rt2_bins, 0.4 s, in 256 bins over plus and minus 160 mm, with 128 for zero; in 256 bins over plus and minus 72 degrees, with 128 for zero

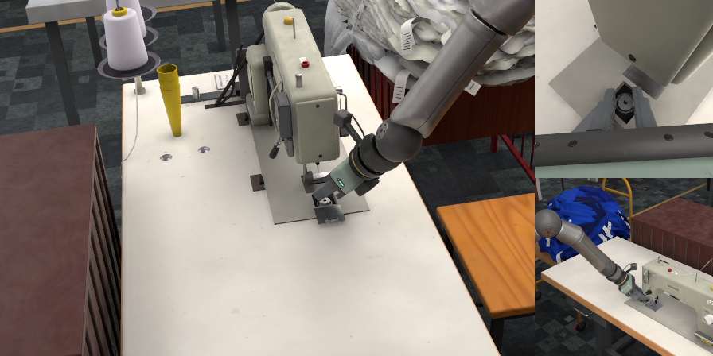R 649 -372 25, 50 -50 -71, -70 -71 0, 21. Camera 860 990 961, -7 -84 -55, -99 13 -8

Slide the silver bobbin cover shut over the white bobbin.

0 130 174 139 128 128 128 254
